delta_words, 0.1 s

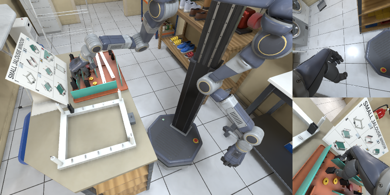R -363 576 635, -8 98 21, -95 -1 -32, 20, tips 15 23 125, 15 71 126, 6 43 74, -10 40 65, -21 39 59. L 468 840 291, 26 91 33, 56 -42 71, 38, tips 15 -20 124, 21 -73 125, 4 -74 125, -12 -74 122, -28 -76 110. Base. Camera 1547, 1 77 64, 100 -1 0

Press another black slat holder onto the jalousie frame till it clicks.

R right 4 down 14 away 20 tipaway 1 cw 10 close 1t500500499i500500500m500500500r500500500l500501500 L right 0 open 1t500500500i500500501m500500500r500500500l500500500 B500500500
